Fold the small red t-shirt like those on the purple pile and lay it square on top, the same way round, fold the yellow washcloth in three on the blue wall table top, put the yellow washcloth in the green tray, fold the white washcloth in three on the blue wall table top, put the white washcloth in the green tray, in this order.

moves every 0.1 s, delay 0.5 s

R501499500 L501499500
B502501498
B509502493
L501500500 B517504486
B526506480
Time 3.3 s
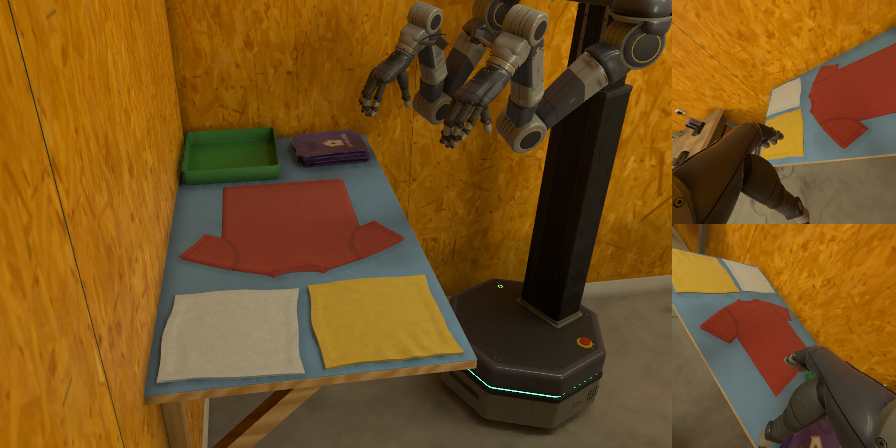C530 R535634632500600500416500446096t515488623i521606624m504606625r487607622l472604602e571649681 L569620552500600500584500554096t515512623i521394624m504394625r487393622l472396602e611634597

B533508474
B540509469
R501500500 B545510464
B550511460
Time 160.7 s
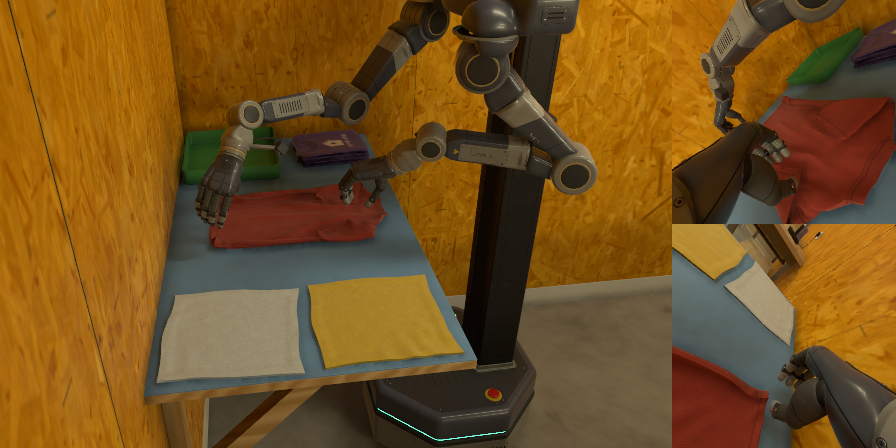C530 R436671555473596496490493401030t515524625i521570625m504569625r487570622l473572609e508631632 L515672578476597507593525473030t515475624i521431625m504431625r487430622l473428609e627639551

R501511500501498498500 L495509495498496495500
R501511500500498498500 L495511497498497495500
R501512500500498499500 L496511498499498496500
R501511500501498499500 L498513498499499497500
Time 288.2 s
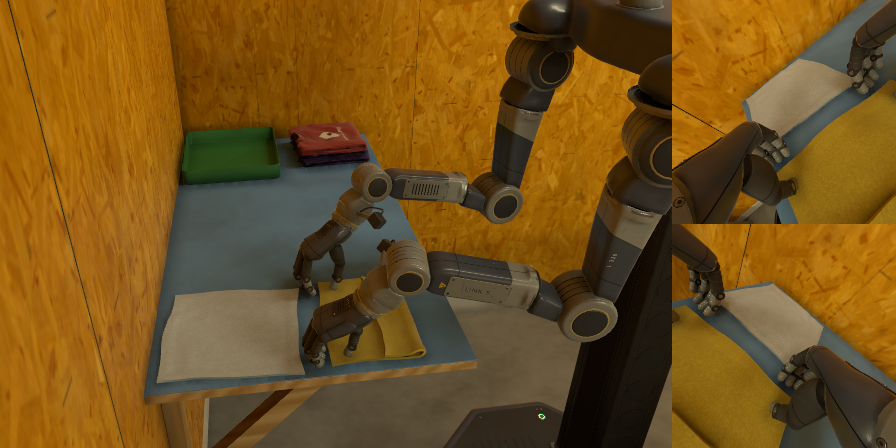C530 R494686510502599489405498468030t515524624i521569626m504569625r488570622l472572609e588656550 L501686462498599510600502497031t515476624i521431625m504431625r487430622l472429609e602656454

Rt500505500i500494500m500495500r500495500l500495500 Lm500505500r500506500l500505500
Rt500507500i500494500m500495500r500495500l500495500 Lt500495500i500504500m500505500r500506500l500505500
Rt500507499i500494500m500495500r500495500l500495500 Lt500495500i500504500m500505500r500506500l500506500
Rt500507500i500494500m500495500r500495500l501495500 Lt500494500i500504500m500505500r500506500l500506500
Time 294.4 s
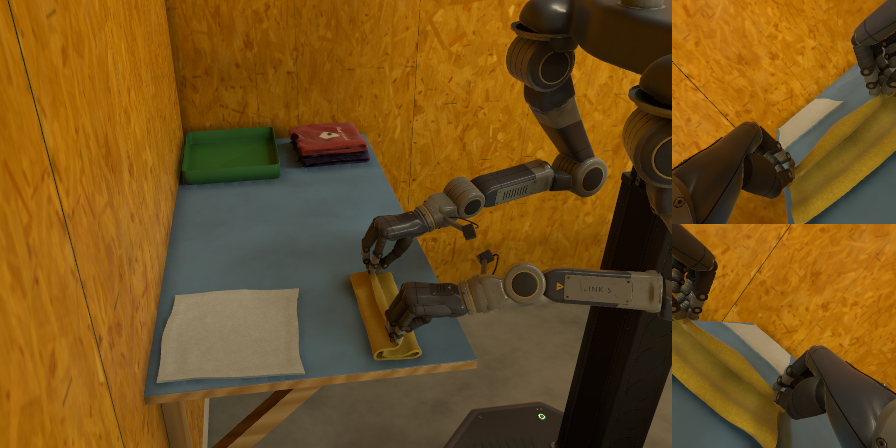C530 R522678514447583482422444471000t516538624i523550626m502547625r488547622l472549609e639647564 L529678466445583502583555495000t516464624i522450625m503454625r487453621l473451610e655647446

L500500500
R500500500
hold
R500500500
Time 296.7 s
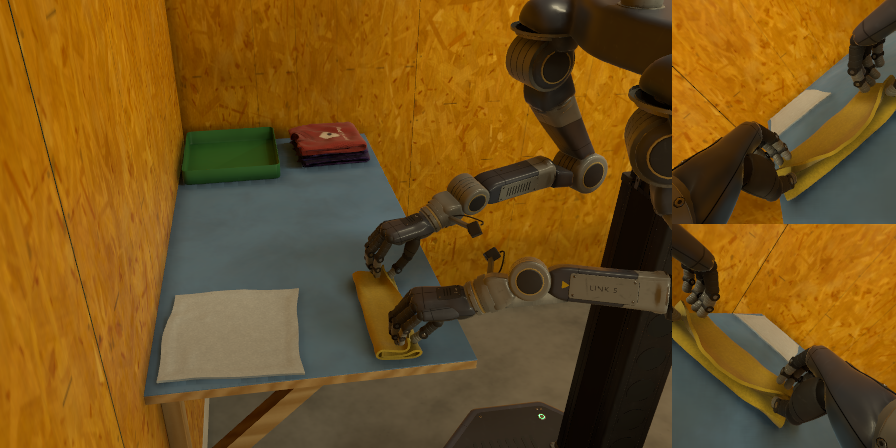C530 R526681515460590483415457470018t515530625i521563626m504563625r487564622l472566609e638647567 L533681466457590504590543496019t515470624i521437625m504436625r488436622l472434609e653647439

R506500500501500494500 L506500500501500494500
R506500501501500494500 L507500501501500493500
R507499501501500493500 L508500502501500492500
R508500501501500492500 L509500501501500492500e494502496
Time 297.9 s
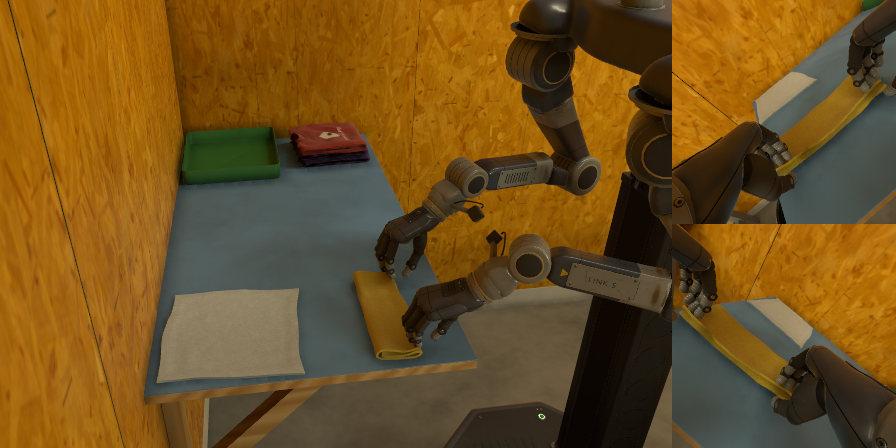C530 R536681516487598487406484469018t515530625i521563626m504563625r487564622l472566609e635649568 L544682468486599508599514497018t515470624i521437625m504436625r488436622l472434609e650649436

R500485495500498497500 L496487505501507498500
R496489496499497499500 L491492504501507500500
R491493494498497499500 L488496503502507501500
R486496493498498500500 L486497503502506501500
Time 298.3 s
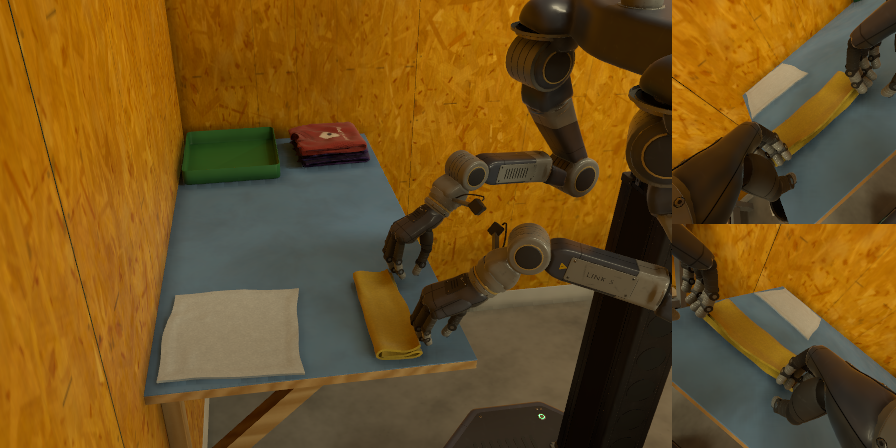C530 R540679516497599489406494468018t515530625i521563626m504563625r487564622l472566609e632650567 L547678470496599510600505492018t515470624i521437625m504436625r488436622l472434609e647651438

R484498492498498500500 L485499502502505500500
R486499493498498500500 L486499502502504500500
R492499496 L492499501
R498499499
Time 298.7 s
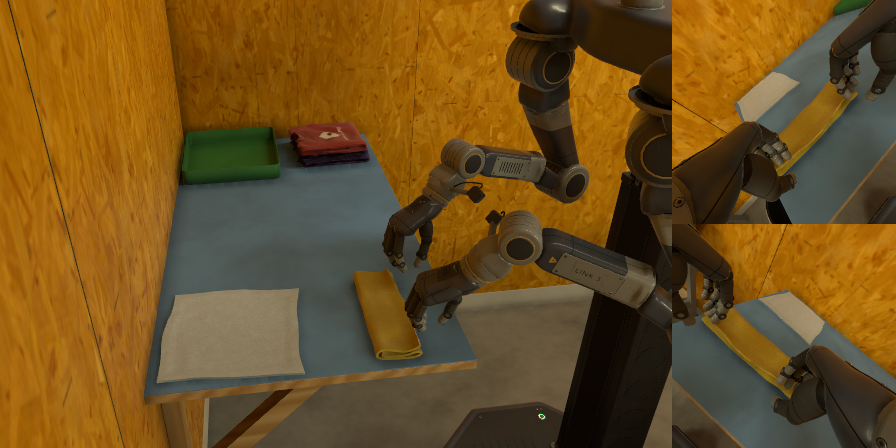C530 R538675514500599487407496464018t515530625i521563626m504563625r487564622l472566609e626653564 L543675471497599512598505482018t515470624i521437625m504436625r488436622l472434609e640654441

hold
hold
hold
hold
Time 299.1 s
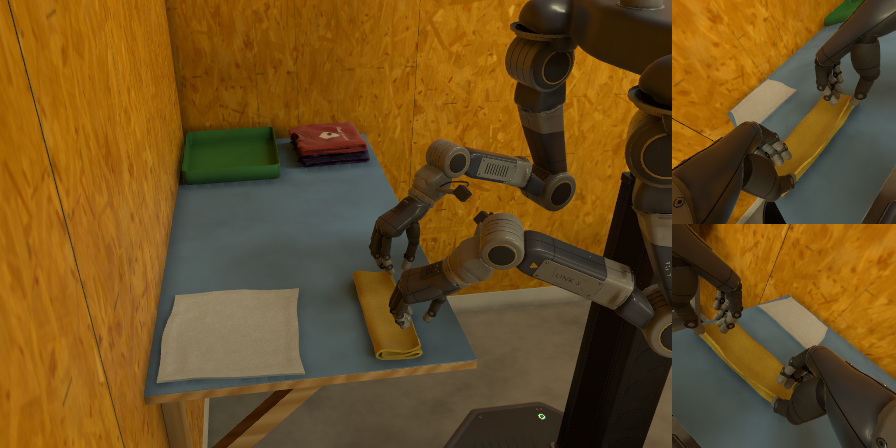C530 R531674511501599485408495462018t515530625i521563626m504563625r487564622l472566609e619656561 L537674472498599515597505477018t515470624i521437625m504436625r488436622l472434609e633656445

R500501500500501500500t500492500i500508500m500508500r500508500l500508500 L499503500500501500500t500508500i500492500m500492500r500492500l500492500
R499502500500503500500t500490500i500511500m500511500r500509500l500511500 L498506500500502500500t500510500i500489500m500490500r500490500l500490500
R498504499500504501500t500491500r500508500 L498507499501503500500
R498505499501504501500i500504500m500504500 L498508499501503500500i500496500r500496500
R498507500501505500500 L499510500501502500500
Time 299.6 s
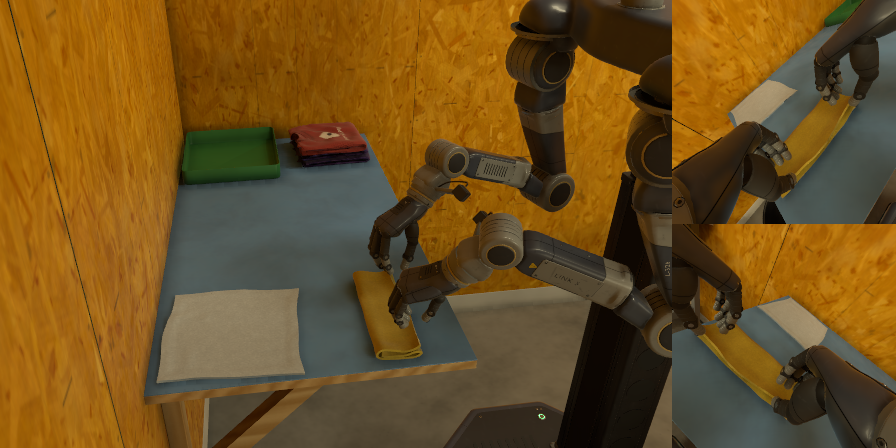C530 R532674511501599485408495462018t515530625i521563626m504563625r487564622l472566609e619656561 L538674472498599515597505477018t515470624i521437625m504436625r488436622l472434609e633656444

R498508500500505500500 L500511500
R500510500500504501500 L501511500500501501500
R502512500501503501500 L501511500
R501512500 L501510500
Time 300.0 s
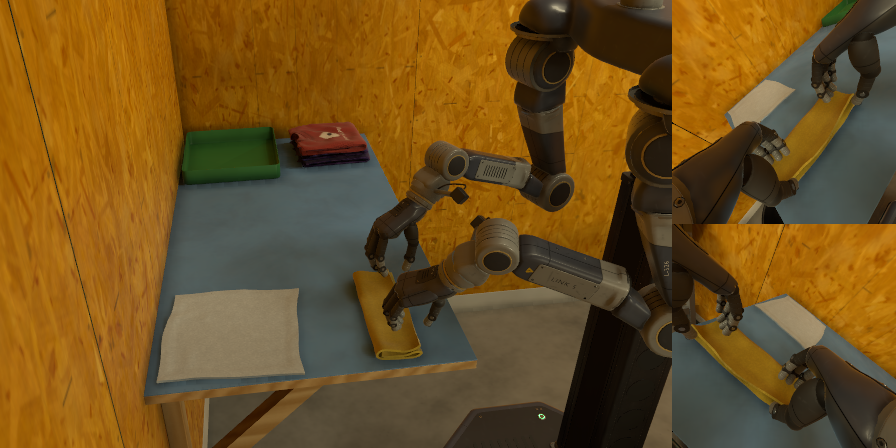C530 R530676511499599486406495467039t515520625i521574626m504574625r487574622l472576609e619655562 L536678472499599516596505473038t515479624i521426625m504427625r488426622l472425609e633656445

R500513500500500501500 L501509500500500501500
R501513500 L501509500
R502511501499500501500 L501508500
R501507501 L502506500500500500500
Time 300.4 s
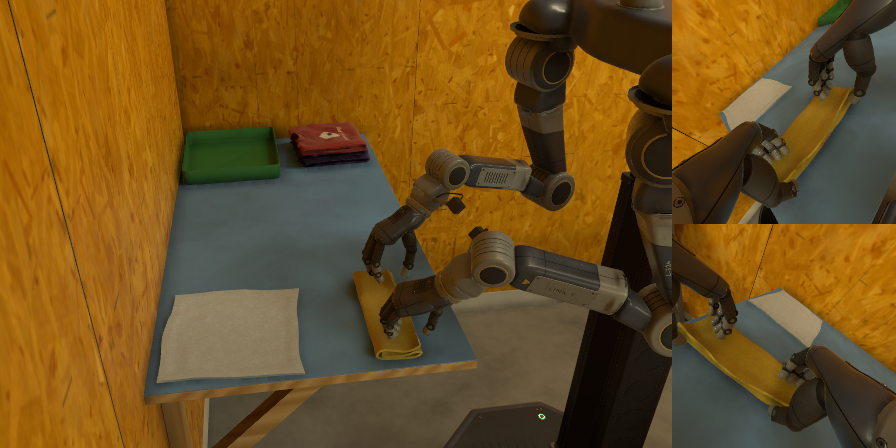C530 R530680511498599486404494473039t515520625i521574626m504574625r487574622l472577609e621655562 L536682472499599516596506472039t515480624i521426625m504426625r488426622l472424609e635656444

Rr500501500 Lm500498501
hold
hold
R500505500t500506500i500495500m500496501r500495500l500494500 L501505500t500494500i500505500m500504501r500504500l500504500
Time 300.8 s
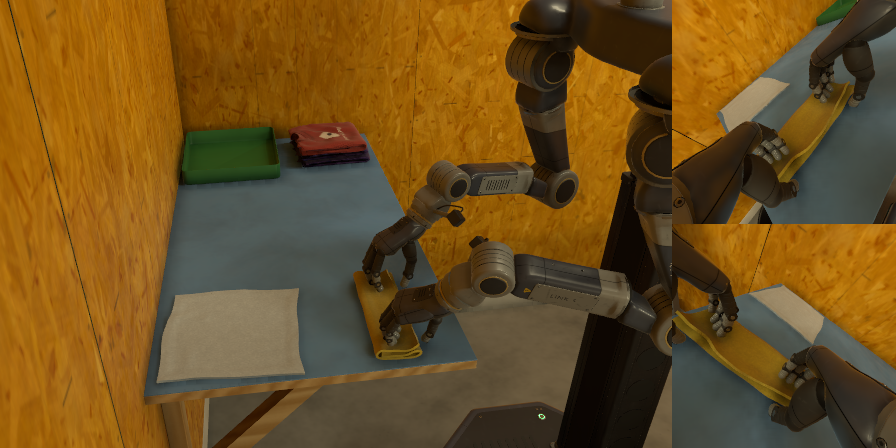C530 R530686510496599486404492473039t515520625i521574626m504574625r487574622l472577609e623654563 L536685472497599517596508472038t515480624i521427625m504427625r488426621l472424609e636655444

L500505500t500495500
R500505500501500498500t500506500i500494500m500496501r500495500l501494500 L499505501500500497500t500495500i500505500r500505500l500504500
R500505500t500505500i500494500m500496501r500495500l501494500 Lt500496500i500505500m500504500r500505500l501505500
Rt500505500i500494500m500496501r500495500 L501506500t500496500i500505500m500504501r500504500l501505500
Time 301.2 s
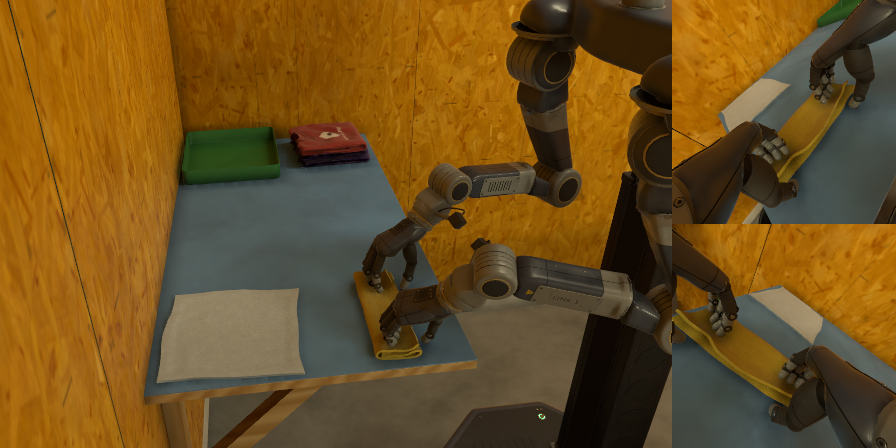C530 R530686510495599486404491473039t515520625i521573625m504573624r487573622l472576609e623654563 L536685472496599517595509472038t515480624i521426625m504427625r488426621l472424609e637655443

R501505501t500505500i500493500m500496501r500495500l500495500 L501506500t500496500i500506500m500504501r500504500l500505500
R501506501t500505499i500493499m500495500r500495500l500496500 Lt500496500i500506500m500504501r500504500l500505500
R501506501501500497500t500505500i500492499m500495500r500495500l500496500 L502506500t500496500i499507500m500504501r500504500l500506500
R501506501t500504500i500493499m500496500r500494500l500496500 L502506500t500495500i499507499m500499500r500505500l500506500
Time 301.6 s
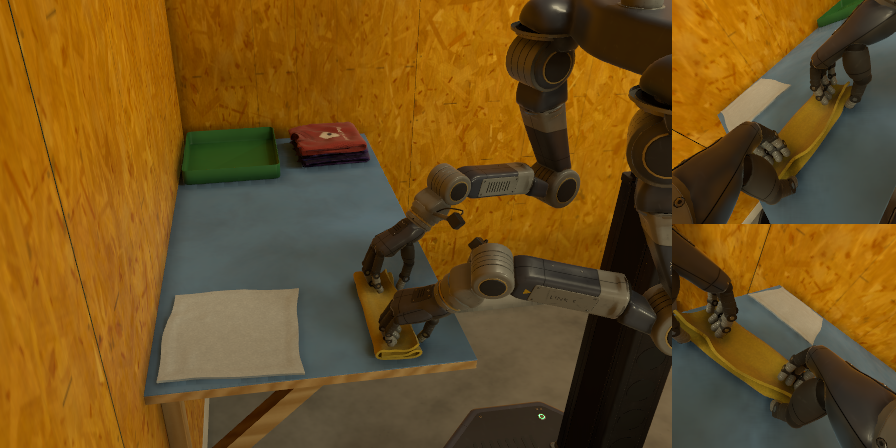C530 R528686510495599486404491473027t515527625i521568626m504569625r488568622l473569609e622655563 L535685472496599517596508472027t515474624i521431626m504431625r488431621l472430610e635655444

Rt500504500i500494500m500496501r500494500l500496500 L502506500t500495500i500508499r500505500l500506500
R502506501t500506500i500494500m500496501r500494500l500496500 L502506500499500497500t500495499i500508499r500505500l500506500
R501506501i499493500m500496501r500494500l500495500 L501506500t500495499r500505500l500506500
R501506501500501497500t500506499i499491499m500496500r500494499l500495500 Lt499495500i499506499r500500499l500506500
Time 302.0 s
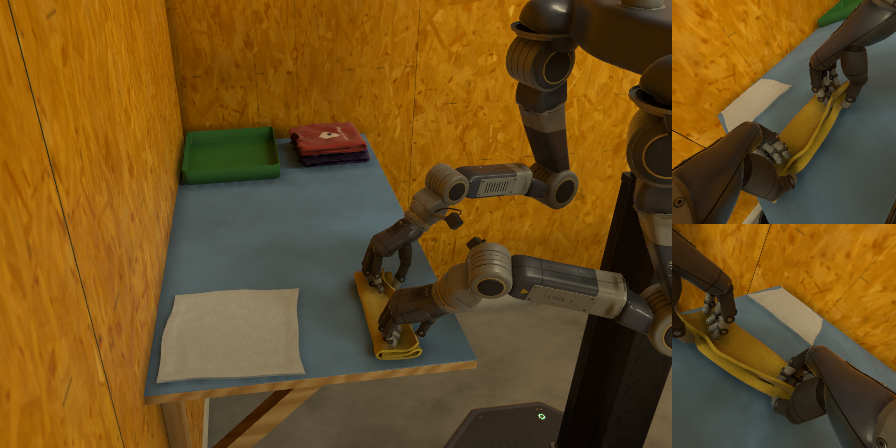C530 R528685510495599486404492473014t515533625i521561626m504562625r488562622l473562609e621655562 L534685473496598517596509472017t515468625i521437626m504436625r488435621l472438610e635655444

R501507501t500509499i500490498m500495500r500493499l500495500 L501506500i500502499r500499500l500506500
Rt500504499i500494498m500495500r500494499l500495500 Lt499495500
R502507501501500498500t501512496i499491497m500499499r500493500l500495500 Lt499493500i500502499
R503507501t502525491i498485494m500496498 L502506500500500498500t499492499
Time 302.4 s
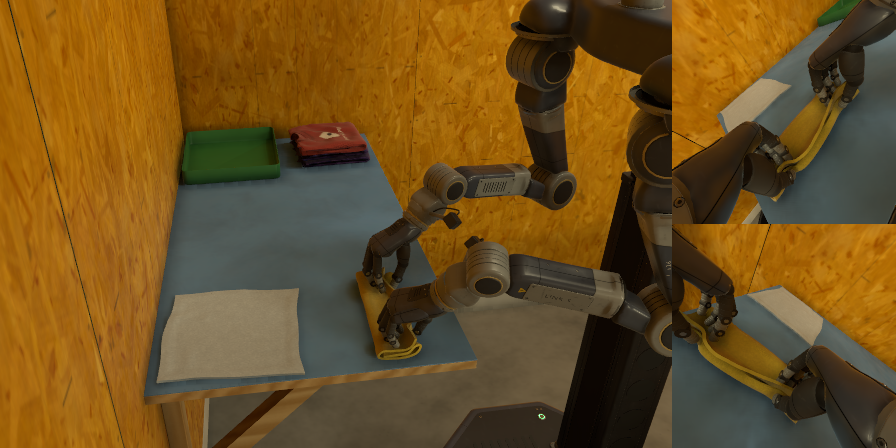C530 R527685510496599486404492473008t515535625i521557627m504559625r488557622l472558609e620655562 L533685473497599516596508472010t516464624i521442626m504437624r488438622l472445610e633656445

Rt504536484i498479491m500493497r501495498 Lt499492499
Rt504538482i498477490m500492497r501494497 Lt500486494i499509497m500500501r500501500l501492499
Lt502474488i499516494m500504499r500503499
Lt503466481i498521491m500507498r500504499l500494500
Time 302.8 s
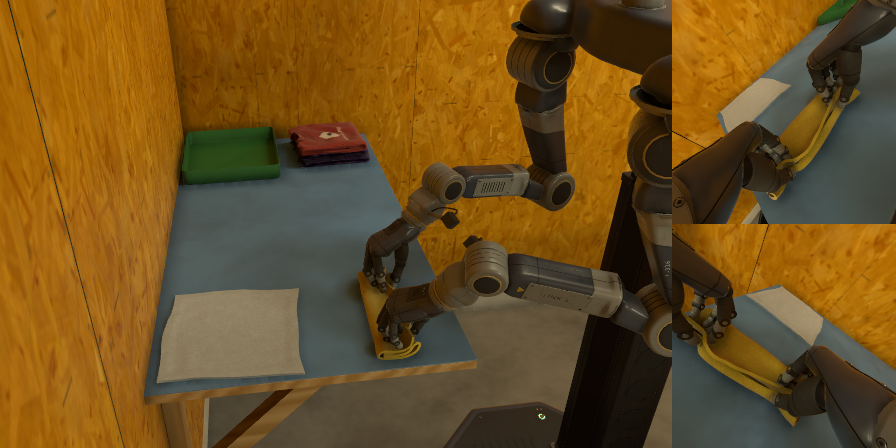C530 R527685509496599486404493474005t515534626i521553626m504555625r487551622l472551609e619655562 L533685473497599516596507472008t516462626i522441626m504437624r488437621l472450610e633656445

hold
R502506502i498478490 Lt504468483
R502503502 L501502498
R501499502500500500500 L501498497499500499500r500502500
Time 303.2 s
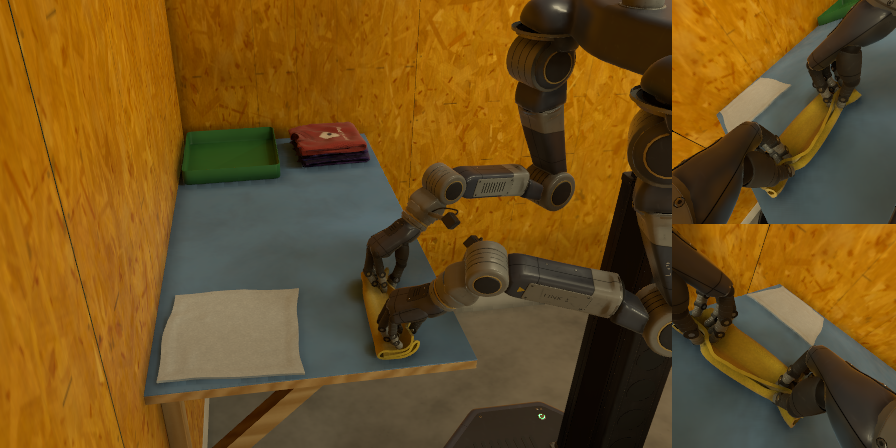C530 R527685509496599486404493473003t515536626i520552626m504554624r488547621l472549609e619655562 L533685473497599516596507472004t516458625i522441626m504437624r488437621l473445609e633656445

R501494502500500501500t504538482 L500494497499500501500
R501490502500500501500 L500490498r500502499
R500487501500500502500 L500488498500500502500r500503499
R500487501 L500487499
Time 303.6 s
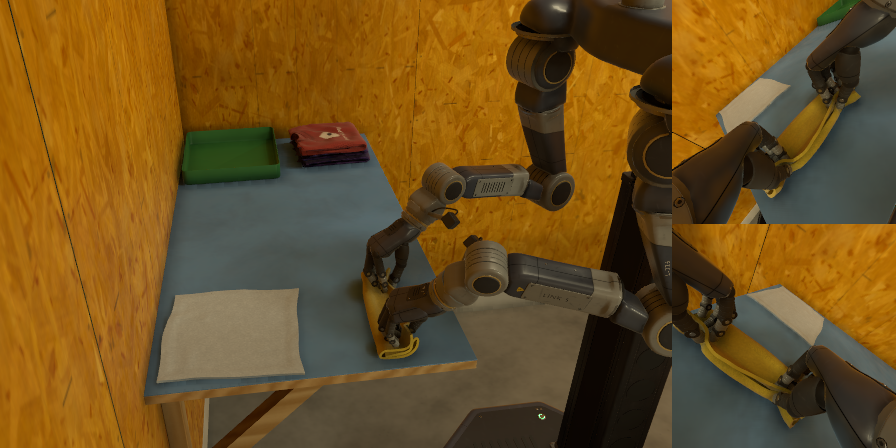C530 R527685509497599486404493473002t516536626i522552626m504554624r488546621l472549609e619656562 L534685473498599517596507471002t513457624i517441626m504440623r487440621l472443609e633656445

R500488501500500502500 L501488499499499501500
R500490501 L501491499499499502500
L501495499
L501498499500500500500
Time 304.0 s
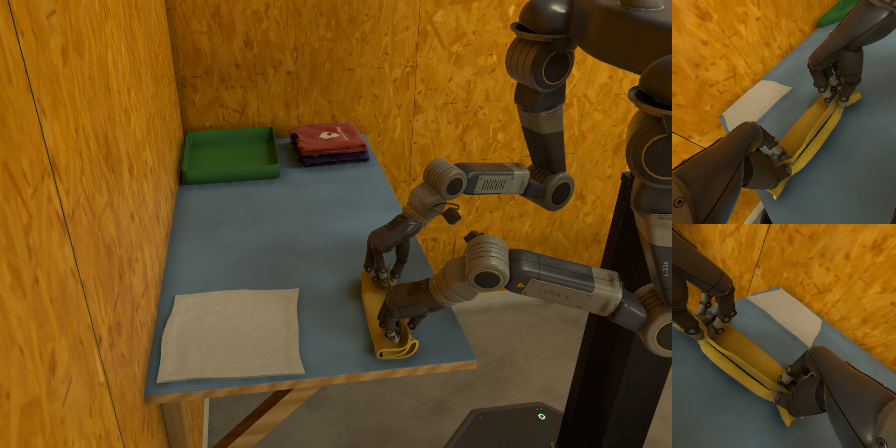C530 R527681510495599486404491473002t516536626i522552626m504554624r488545620l472549609e619656562 L533681473496599516595509471002t513457624i517441626m504440623r487442620l472443609e633656445

hold
hold
R498492501500500501500 L499493499
R496483500 L496485498500500501500
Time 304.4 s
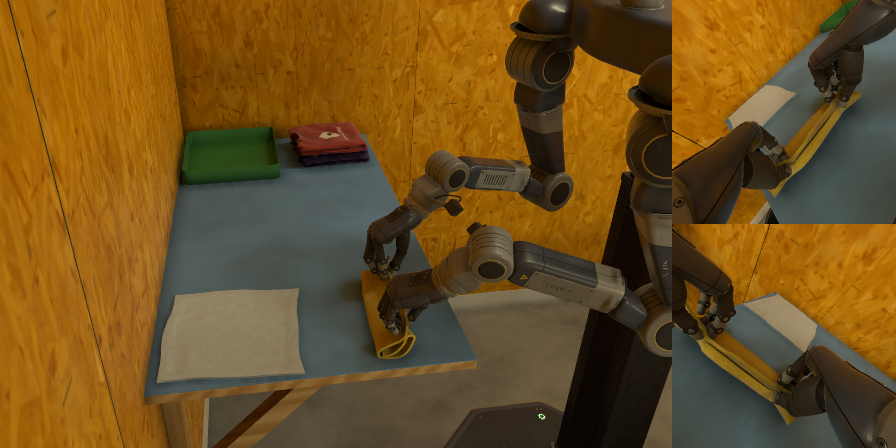C530 R527677510493599486404490473002t516536626i522552626m504554625r488545620l472549609e619656562 L533677472494599516595510472002t513457624i517441626m504440623r487443620l472443609e632656445

R493479500 L493480498
R491478500500500501500 L492478498499500502500
R488478499 L489477497
R485478499500500501500 L486478497500500502500
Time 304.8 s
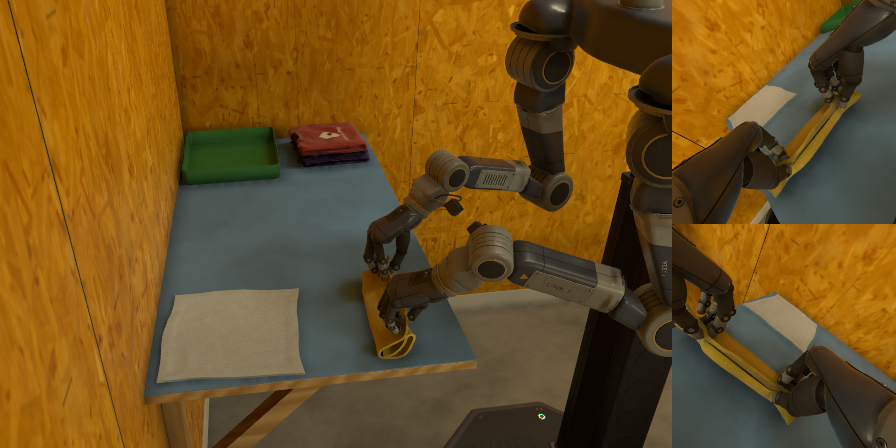C530 R526675510493599486404489473002t516536626i522552626m504554625r488545620l472549609e618656561 L532675472494599516595510472002t513457624i517441626m504440623r487443620l472443609e631656446

R482479499501500501500 L482480497500499502500
R478481498 L479481496
R474483496502500501500 L475482495501499501500
R471484496503501501500 L471484494502498501500
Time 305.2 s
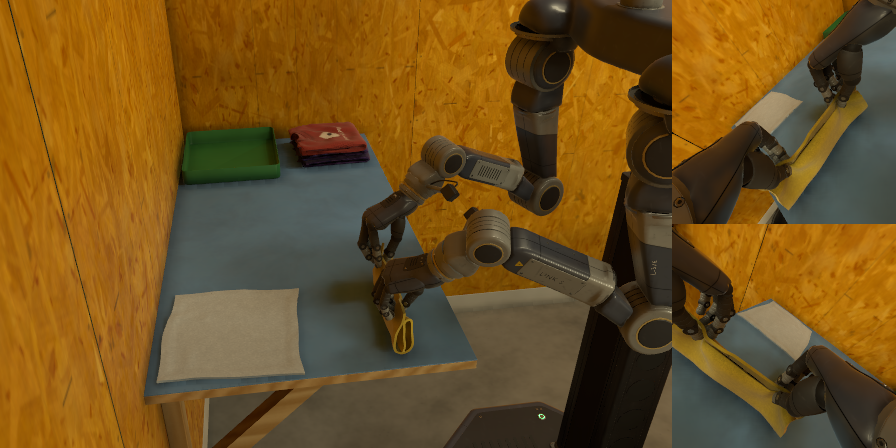C530 R522667509492599486404488474002t516536626i522552626m504554625r488545620l472549609e610657558 L529667472492598515595512471002t513457624i517441626m504439623r487443620l472443609e624658449

R469487496 L469487494502498501500
R469490496502500501500 L469491494501498502500e469493512
R469493496503500501500 L470494494
R470495497 L471495495501499501500
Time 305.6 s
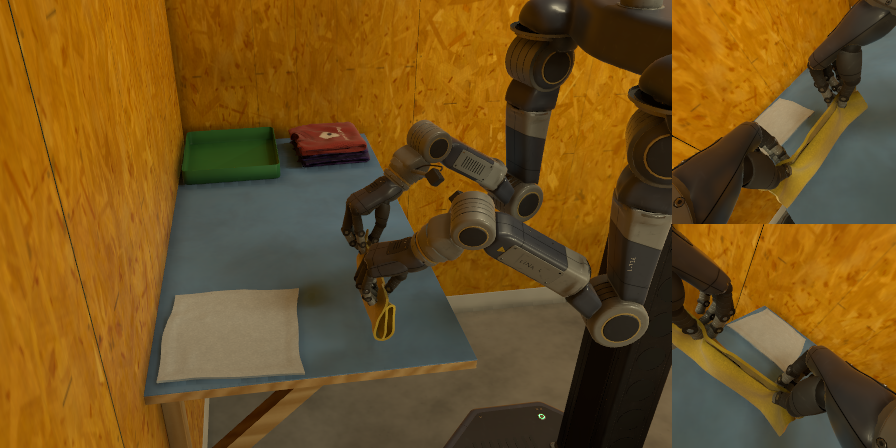C530 R510658507491599488404488473002t516536626i522552626m504554625r488545620l472549609e596658553 L517658470490598517595515473002t512456624i517441626m504439623r487443620l472443609e611658454

R472496497502500500500 L472496495
R473497497502500500500 L473497495501498501500
R474497497502501501500 L475498495501498501500
R476498497502501501500 L477498495501499501500
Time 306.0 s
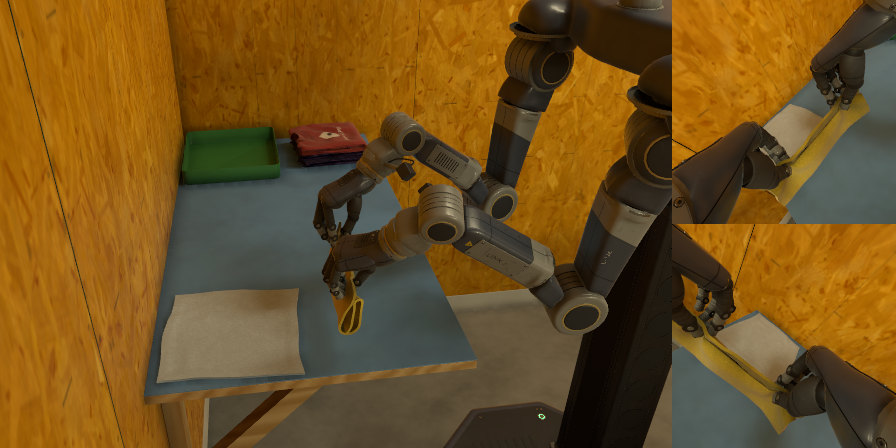C530 R496655505490599492404488473002t516536626i522552626m504554625r488545620l472549609e582655547 L503655468488598518595517475002t512456624i517440626m504439623r487443620l472443609e597655459

R480498497 L480498495501499501500
R483498499501500501500 L484498496
R491499500 L491499498
R498499501
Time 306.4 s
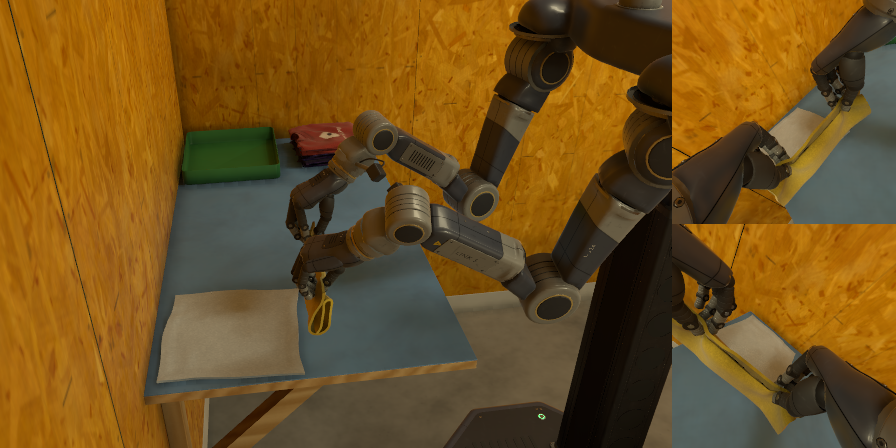C530 R486654504490599494404489474002t516536626i522552626m504554625r488545620l472549609e572651544 L493654467487597520596517477002t512456624i517441626m504439623r487443620l472443609e587651461

hold
hold
hold
hold
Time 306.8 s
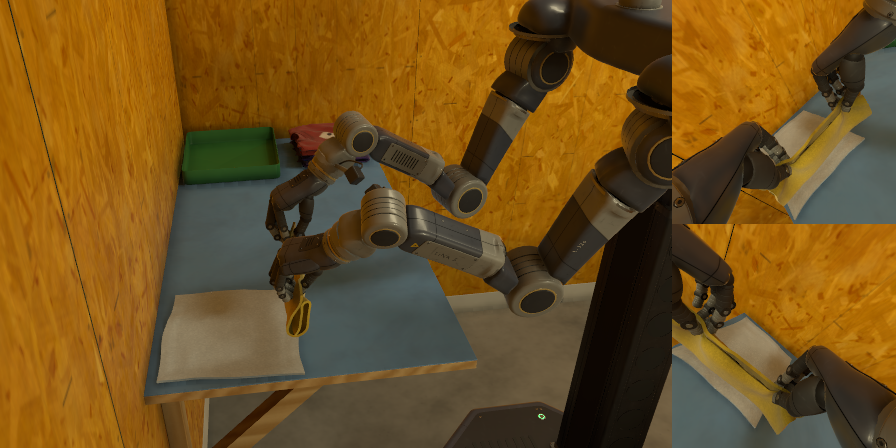C530 R479654503490599496404489474002t516536626i522552626m504554625r488545620l472549609e567648542 L485654465487597521596518477002t512456624i517441626m504439623r487443620l472443609e581648461

B501497499
B503491498
B505483497
B507476495
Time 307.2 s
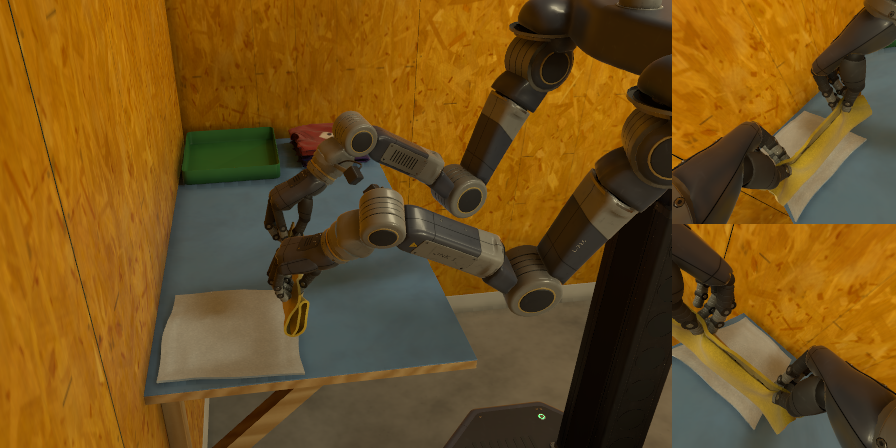C530 R479654503490599496404489474002t516536626i522552626m504554625r488545620l472549609e566648542 L485654465487597521596518478002t512456624i517441626m504439623r487443620l472443609e581648461

B508469493
B510462491
B512456490
B514451489
